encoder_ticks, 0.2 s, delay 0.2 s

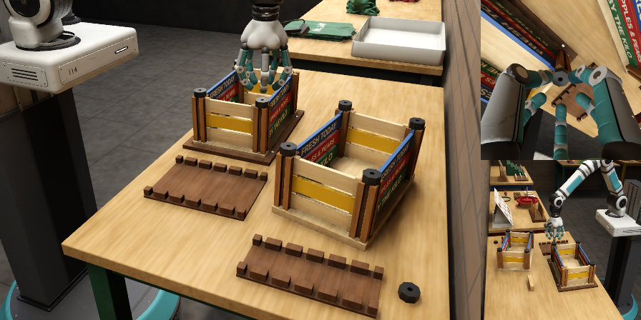R joints -16 25 106 0 49 120, 556 146 205, -1 -1 -100, -23 -97 1, 47, tips 0 -31 146, 29 -10 147, 18 25 146, -18 25 147, -29 -9 146. Torso joints 723. Base. Camera 866 -762 558, -32 80 -51, 93 38 0
1862,2334,3252,2045,2609,3411,47,0,-31,146,29,-10,147,18,25,146,-18,25,147,-29,-9,146,723,0,0,2048

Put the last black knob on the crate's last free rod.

1861,2337,3249,2045,2610,3412,46,0,-32,146,29,-9,147,19,25,146,-18,26,146,-30,-10,146,723,19,10,2048
